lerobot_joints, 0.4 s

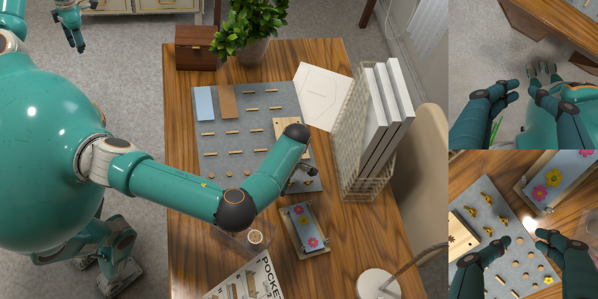R joints 78 102 -64 97 -79 76 -5, 458 -495 91, 0 -1 -100, -94 -35 0, 39, tips 0 -29 146, 12 27 146, -12 27 146. L joints 132 74 -52 137 -43 99 -3, 253 149 321, 0 1 -100, -26 -97 0, 14, tips 0 16 146, 12 -14 147, -12 -14 147. Torso joints 397. Base. Camera -173 -789 1271, 42 35 -84, 70 -71 5
{"right_j1.pos": 77.7, "right_j2.pos": 102.1, "right_j3.pos": -63.9, "right_j4.pos": 96.7, "right_j5.pos": -79.4, "right_j6.pos": 75.9, "right_j7.pos": -5.1, "right_grip.pos": 31, "right_thumb_x.pos": 0.0, "right_thumb_y.pos": -28.5, "right_thumb_z.pos": 145.5, "right_index_x.pos": 11.5, "right_index_y.pos": 27.2, "right_index_z.pos": 146.2, "right_middle_x.pos": -11.5, "right_middle_y.pos": 27.4, "right_middle_z.pos": 146.2, "left_j1.pos": 132.1, "left_j2.pos": 74.1, "left_j3.pos": -51.8, "left_j4.pos": 137.0, "left_j5.pos": -43.0, "left_j6.pos": 99.5, "left_j7.pos": -3.3, "left_grip.pos": 11, "left_thumb_x.pos": 0.0, "left_thumb_y.pos": 16.2, "left_thumb_z.pos": 145.6, "left_index_x.pos": 11.5, "left_index_y.pos": -14.4, "left_index_z.pos": 146.6, "left_middle_x.pos": -11.5, "left_middle_y.pos": -14.4, "left_middle_z.pos": 146.6, "t1.pos": 397.0, "forward.pos": 0.0, "left.pos": 0.0, "turn_left.pos": 0.0}

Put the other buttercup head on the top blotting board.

{"right_j1.pos": 77.1, "right_j2.pos": 101.4, "right_j3.pos": -61.2, "right_j4.pos": 106.1, "right_j5.pos": -81.6, "right_j6.pos": 76.1, "right_j7.pos": -30.4, "right_grip.pos": 31, "right_thumb_x.pos": 0.0, "right_thumb_y.pos": -27.8, "right_thumb_z.pos": 145.4, "right_index_x.pos": 11.5, "right_index_y.pos": 26.8, "right_index_z.pos": 146.1, "right_middle_x.pos": -11.5, "right_middle_y.pos": 27.5, "right_middle_z.pos": 146.1, "left_j1.pos": 132.1, "left_j2.pos": 74.1, "left_j3.pos": -51.7, "left_j4.pos": 137.0, "left_j5.pos": -43.0, "left_j6.pos": 99.5, "left_j7.pos": -3.3, "left_grip.pos": 11, "left_thumb_x.pos": 0.0, "left_thumb_y.pos": 17.1, "left_thumb_z.pos": 145.8, "left_index_x.pos": 11.5, "left_index_y.pos": -15.5, "left_index_z.pos": 146.5, "left_middle_x.pos": -11.5, "left_middle_y.pos": -15.5, "left_middle_z.pos": 146.5, "t1.pos": 397.1, "forward.pos": 0.0, "left.pos": -0.1, "turn_left.pos": 0.0}
